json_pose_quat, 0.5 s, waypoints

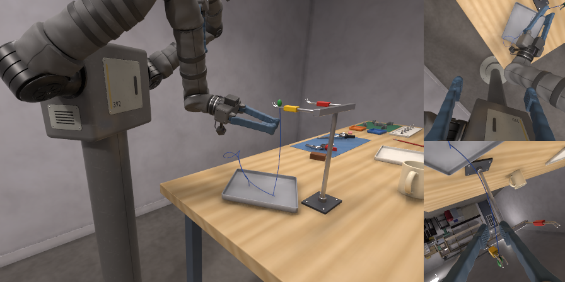R 569 6 215, 95 -15 -26, 22 94 25, 21. L 315 129 443, 0 0 -100, 17 -99 0, 124. Camera 571 -649 348, -25 93 -27, 96 27 0
{"right": {"position": [0.569, 0.006, 0.215], "rotation": [0.608, 0.167, 0.775, 0.032], "gripper": 0.021}, "left": {"position": [0.315, 0.129, 0.443], "rotation": [0.001, 0.997, 0.083, 0.000], "gripper": 0.124}}

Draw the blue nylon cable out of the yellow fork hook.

{"right": {"position": [0.586, 0.003, 0.211], "rotation": [0.608, 0.167, 0.775, 0.033]}, "left": {"position": [0.315, 0.128, 0.443]}}
